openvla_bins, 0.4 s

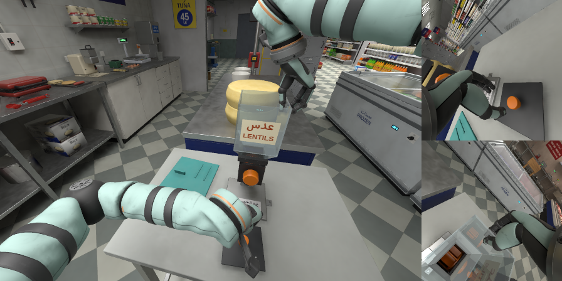R 183 -78 393, -19 79 59, 96 26 -4, 0, tips 13 34 104, 18 43 104, 3 43 104. L 95 236 428, -5 78 63, -76 38 -53, 44, tips 12 -11 104, 17 -67 105, 4 -68 105. Base. Head 3 23. Camera 529, -1 -83 -56

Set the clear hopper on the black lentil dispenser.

128 129 128 128 128 128 0 128 128 128 128 128 128 128 128 128 127 137 132 113 118 106 138 128 128 128 128 128 128 128 128 128 128 128 128 128 128
